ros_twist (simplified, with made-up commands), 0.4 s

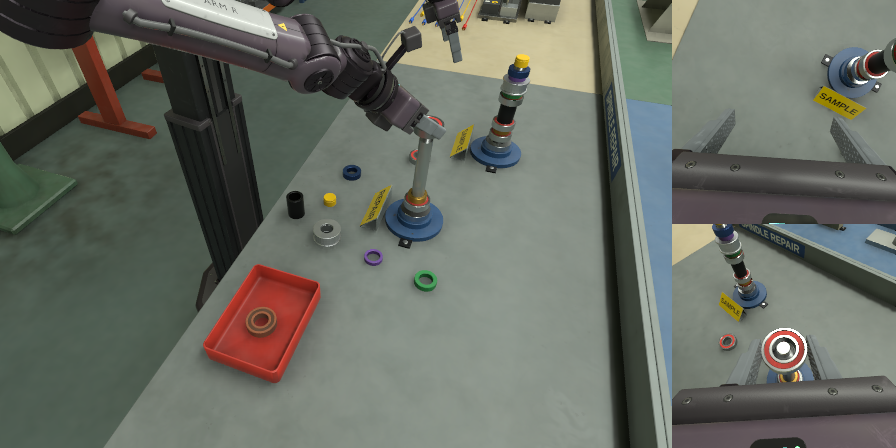R 464 -42 1060, 47 62 -63, 80 -60 0, 50. L 379 364 1021, 30 17 -94, 50 -87 0, 110. Base. Camera 648 -691 1477, -35 61 -71, 88 48 -1

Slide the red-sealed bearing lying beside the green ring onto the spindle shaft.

right_twist: {linear: {x: 0.001, y: -0.002, z: -0.059}, angular: {x: 0.00, y: 0.00, z: 0.00}}
right_gripper: {position: 0.040}
left_twist: {linear: {x: 0.000, y: 0.001, z: -0.001}, angular: {x: 0.00, y: 0.00, z: 0.00}}
left_gripper: {position: 0.110}
cmd_vel: {linear: {x: 0.000, y: 0.000}, angular: {z: 0.000}}
